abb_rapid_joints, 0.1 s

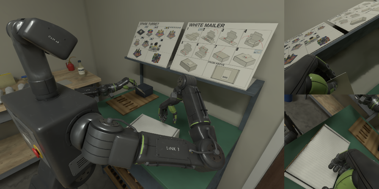R joints 59 49 -39 102 94 -105 -40, 419 -244 1037, -7 -25 -97, 0 97 -25, 43, tips 15 18 125, 21 76 126, 4 76 125, -12 76 122, -28 78 109. L joints 46 48 -57 102 -48 -12 109, 605 111 1062, 72 -48 -50, -42 27 -87, 0, tips 15 -42 123, 22 -53 125, 4 -52 126, -12 -48 120, -27 -50 109. Torso joints 456. Base. Camera -118 -460 1501, 72 51 -48, 57 -82 -1
T_ROB_R: MoveAbsJ [58.8,48.9,-38.8,102.3,94.1,-105.3,-40.2], vmax, fine, tool0;
T_ROB_R: g_MoveTo 42.9;
T_ROB_R: Set_thumb [15.1,17.9,124.5];
T_ROB_R: Set_index [20.9,75.8,125.7];
T_ROB_R: Set_middle [4.0,75.8,125.5];
T_ROB_R: Set_ring [-12.4,76.4,121.7];
T_ROB_R: Set_little [-27.6,78.4,109.1];
T_ROB_L: MoveAbsJ [45.5,47.7,-57.2,102.3,-48.5,-12.4,109.4], vmax, fine, tool0;
T_ROB_L: g_MoveTo 0.0;
T_ROB_L: Set_thumb [15.4,-42.4,123.2];
T_ROB_L: Set_index [21.5,-53.4,124.7];
T_ROB_L: Set_middle [3.7,-51.5,126.1];
T_ROB_L: Set_ring [-12.4,-47.8,120.3];
T_ROB_L: Set_little [-27.2,-49.7,109.3];
Set_torso [456.0];
Set_base [0.0,0.0,0.0];

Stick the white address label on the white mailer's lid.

T_ROB_R: g_MoveTo 43.4;
T_ROB_R: Set_thumb [15.3,18.4,124.6];
T_ROB_R: Set_index [21.6,76.4,125.8];
T_ROB_R: Set_middle [4.0,75.5,125.7];
T_ROB_R: Set_ring [-12.4,76.2,121.7];
T_ROB_R: Set_little [-27.2,78.2,108.8];
T_ROB_L: MoveAbsJ [49.7,47.8,-66.7,111.2,-40.6,-25.5,101.7], vmax, fine, tool0;
T_ROB_L: Set_thumb [16.7,-55.9,118.0];
T_ROB_L: Set_index [20.6,-44.8,121.0];
T_ROB_L: Set_middle [4.2,-46.1,123.2];
T_ROB_L: Set_ring [-12.3,-48.1,120.3];
T_ROB_L: Set_little [-27.2,-49.6,109.3];
Set_base [0.1,0.0,0.0];
